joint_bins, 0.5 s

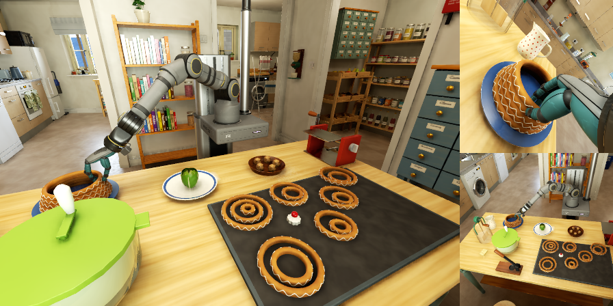R joints 60 58 1 70 -61 28 85, 317 -566 78, 0 -12 -99, -9 -99 12, 12, tips 12 27 104, 17 52 106, 3 52 105. Torso joints 582. Base. Camera 1024 -396 433, -84 36 -41, 39 92 -1

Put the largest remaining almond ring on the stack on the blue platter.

128 128 128 128 128 128 128 68 129 125 128 129 131 128 128 131 128 128 128 128 128
